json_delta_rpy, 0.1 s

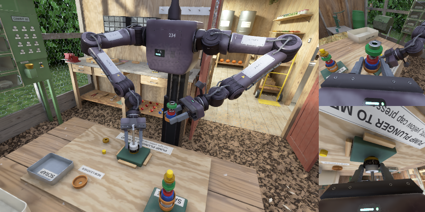R 513 56 69, 57 41 -71, -58 81 0, 49. L 450 187 225, 67 -66 -34, -70 -71 0, 48. Base. Camera 948 387 540, -80 -40 -45, -47 88 5

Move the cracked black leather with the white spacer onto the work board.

{"right": {"position": {"x": 0.2, "y": -0.1, "z": 5.5}, "grip": 0.38}, "left": {"grip": 0.37}}
